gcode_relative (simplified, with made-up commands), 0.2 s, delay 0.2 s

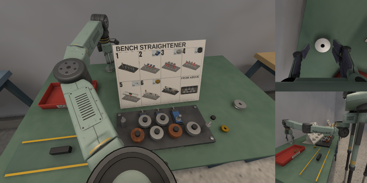R 896 101 53, 0 0 -100, -93 -36 0, 68. Base. Head -7 49. Camera 234 -10 496, 66 -8 -75, -12 -99 0

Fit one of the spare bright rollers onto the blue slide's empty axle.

G91 G1 X0.0 Y-0.5 Z0.2 A0.1 B0.2 C0.0 S68.0
